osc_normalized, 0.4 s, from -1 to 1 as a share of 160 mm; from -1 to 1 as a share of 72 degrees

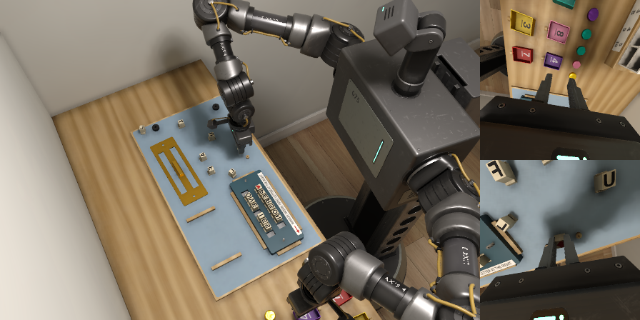R 383 -247 856, 0 0 -100, -3 -100 0, 16. L 420 330 998, 0 0 -100, 99 13 0, 31. Base. Camera 655 539 2061, -18 -51 -84, -94 34 -1

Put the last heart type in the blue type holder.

[0.000, 0.004, 0.115, 0.000, 0.000, 0.000, 1.00, 0.000, 0.000, 0.000, 0.000, 0.000, 0.000, 0.44, 0.000, 0.000, 0.000]
